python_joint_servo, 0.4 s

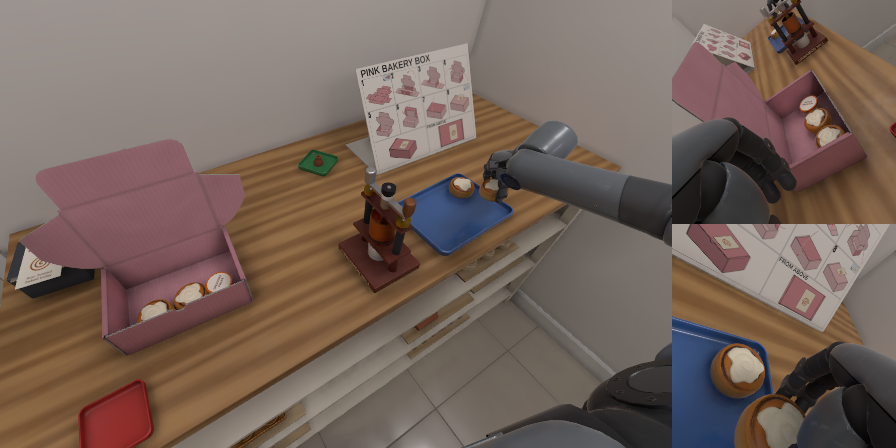R joints 26 83 -44 85 56 -42 42, 594 -586 944, -3 -11 -99, 94 -33 1, 55, tips 17 9 124, 27 82 125, 6 81 125, -13 41 63. L joints 19 96 -16 94 130 -74 -65, 497 439 1077, 0 1 -100, -36 93 1, 32, tips 16 -22 123, 26 -71 124, 6 -70 125, -15 -71 121. Torso joints 711. Base. Head -17 47. Camera 126 -23 1465, 65 -19 -73, -29 -96 0
right.servo_j([0.446, 1.455, -0.766, 1.484, 0.971, -0.727, 0.729])
right.gripper.move(0.055)
right.move_thumb(0.017, 0.009, 0.124)
right.move_index(0.027, 0.082, 0.125)
right.move_middle(0.006, 0.081, 0.125)
right.move_ring(-0.013, 0.041, 0.063)
left.servo_j([0.337, 1.679, -0.284, 1.642, 2.261, -1.300, -1.137])
left.gripper.move(0.032)
left.move_thumb(0.016, -0.022, 0.123)
left.move_index(0.026, -0.071, 0.124)
left.move_middle(0.006, -0.070, 0.125)
left.move_ring(-0.015, -0.071, 0.121)
torso.move(0.711)
base.move(0.000, 0.000, 0.000)
head.move(-0.290, 0.824)

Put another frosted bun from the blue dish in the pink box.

right.servo_j([0.486, 1.599, -0.684, 1.675, 1.152, -0.810, 0.597])
right.gripper.move(0.053)
right.move_thumb(0.017, 0.011, 0.124)
right.move_index(0.027, 0.081, 0.125)
right.move_middle(0.006, 0.080, 0.125)
right.move_ring(-0.013, 0.040, 0.065)
left.servo_j([0.336, 1.680, -0.283, 1.642, 2.261, -1.299, -1.138])
left.gripper.move(0.031)
left.move_index(0.025, -0.070, 0.124)
left.move_middle(0.006, -0.070, 0.124)
head.move(-0.289, 0.824)
